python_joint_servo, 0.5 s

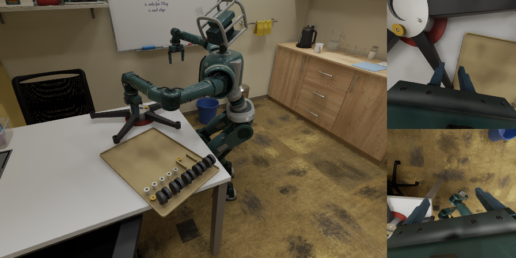R joints 111 80 -88 110 -79 110 -104, 368 -401 232, 1 0 -100, -70 -72 -1, 110. L joints 93 51 -88 91 92 -94 -92, 504 277 131, 1 -1 -100, -74 67 -1, 33. Torso joints 249. Base. Camera 84 1297 733, 8 -83 -56, -100 -9 -1
right.servo_j([1.939, 1.399, -1.530, 1.913, -1.373, 1.920, -1.820])
right.gripper.move(0.110)
left.servo_j([1.617, 0.885, -1.528, 1.584, 1.602, -1.639, -1.608])
left.gripper.move(0.033)
torso.move(0.249)
base.move(0.000, 0.000, 0.000)

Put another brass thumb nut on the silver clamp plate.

left.servo_j([1.588, 1.279, -1.482, 1.676, 1.592, -1.674, -1.134])
left.gripper.move(0.030)
